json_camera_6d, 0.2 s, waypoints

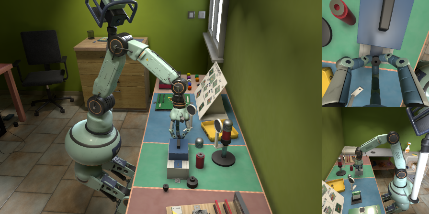R 89 145 1240, 0 96 27, -91 -11 40, 17, tips 0 -17 146, 17 8 146, -13 7 144. Base. Camera 820, -2 -88 -48
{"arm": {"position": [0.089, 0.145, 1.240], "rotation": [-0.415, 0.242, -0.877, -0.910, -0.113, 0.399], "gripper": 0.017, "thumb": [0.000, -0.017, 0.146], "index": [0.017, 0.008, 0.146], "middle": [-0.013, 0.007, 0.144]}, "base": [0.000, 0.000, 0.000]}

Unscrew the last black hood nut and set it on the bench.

{"arm": {"position": [0.088, 0.142, 1.240], "rotation": [-0.421, 0.237, -0.876, -0.907, -0.112, 0.406], "gripper": 0.003, "thumb": [0.000, -0.014, 0.144], "index": [0.013, 0.006, 0.144], "middle": [-0.010, 0.006, 0.143]}, "base": [0.000, 0.000, 0.000]}
